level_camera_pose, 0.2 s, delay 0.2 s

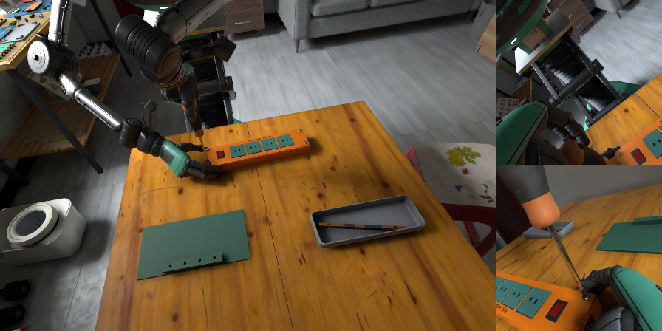R -162 532 477, 76 55 34, 40 1 -92, 68, tips 15 7 124, 24 92 125, 6 90 125, -10 43 56, -22 42 51. L -156 337 449, -4 100 3, 14 4 -99, 24, tips 14 -27 124, 23 -65 125, 6 -67 126, -10 -43 56, -21 -38 54. Base. Camera 1237, -8 77 64, 99 10 0
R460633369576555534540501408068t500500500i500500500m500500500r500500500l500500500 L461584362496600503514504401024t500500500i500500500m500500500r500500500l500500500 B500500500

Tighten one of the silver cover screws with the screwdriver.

R460633369576555534540502409054t500529496i499484500m500485498r500499500 L461584363495600501554504416009t503473491i498512496m499515494l501500500
